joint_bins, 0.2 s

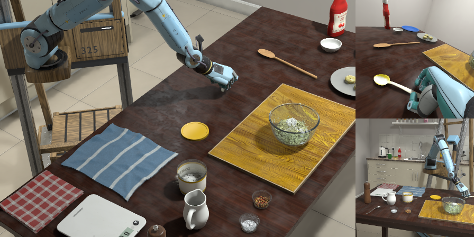R joints -62 48 17 109 -42 -16 45, 302 586 779, -39 10 -91, 24 97 0, 9, tips 17 30 105, 18 65 106, 7 43 73, -10 40 65, -21 39 58. Torso joints 569. Camera 2147 253 2070, -79 6 -61, 12 99 -5

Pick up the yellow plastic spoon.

126 129 126 128 130 126 127 22 128 127 128 128 128 128 128 128 128 128 128 128 128 128 128 128
